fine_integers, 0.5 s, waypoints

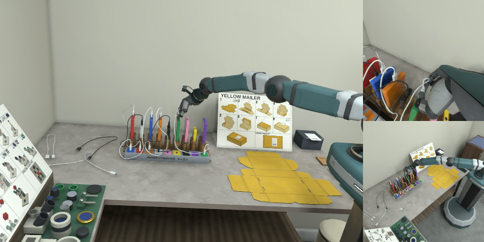R 579 -642 183, 43 11 -90, 6 -99 -9, 2, tips 18 35 107, 18 59 108, 6 45 62. Base. Camera 695 742 707, -9 -93 -37, -99 6 10
57909,-64181,18308,-29611,-617,-6685,151,1841,3545,10748,1839,5868,10831,649,4524,6229,0,0,0

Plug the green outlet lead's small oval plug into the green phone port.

58260,-64101,17992,-29614,-605,-6689,0,2142,6290,8697,2431,3416,8881,649,4529,6218,-1,0,0
